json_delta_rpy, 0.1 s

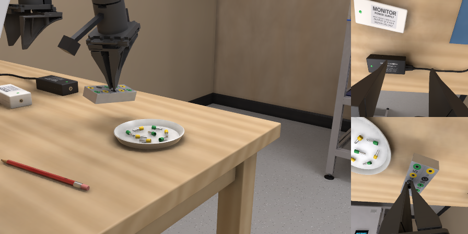R 427 -67 84, 25 13 -96, -52 85 -2, 6. L 397 296 122, -1 -1 -100, -3 100 -1, 75. Camera 12 -689 264, 65 69 -32, 73 -68 1

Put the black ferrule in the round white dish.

{"right": {"position": {"x": -2.7, "y": -17.3, "z": -3.4}, "rotation": {"roll": 1.4, "pitch": -1.5, "yaw": -2.1}, "grip": 0.05}}
